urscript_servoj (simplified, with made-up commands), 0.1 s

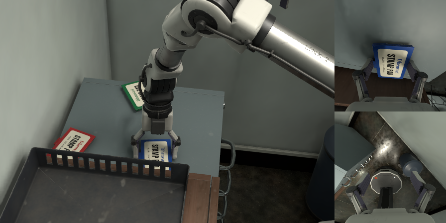R joints 124 -17 68 11 -55 8, 661 -97 145, 0 0 -100, 0 -100 0, 96. L joints 123 28 97 -48 -36 -15, 501 456 13, -15 16 -98, -56 -82 -5, 82. Torso joints 553. Camera -175 959 942, 57 -46 -68, -61 -79 2
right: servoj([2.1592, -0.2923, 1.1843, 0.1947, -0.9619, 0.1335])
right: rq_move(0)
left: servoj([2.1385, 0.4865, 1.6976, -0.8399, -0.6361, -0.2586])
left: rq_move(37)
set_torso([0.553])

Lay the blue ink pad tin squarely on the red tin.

right: servoj([2.1597, -0.2923, 1.1853, 0.1950, -0.9612, 0.1332])
left: servoj([2.1562, 0.4905, 1.6971, -0.8354, -0.6529, -0.2770])
left: rq_move(45)
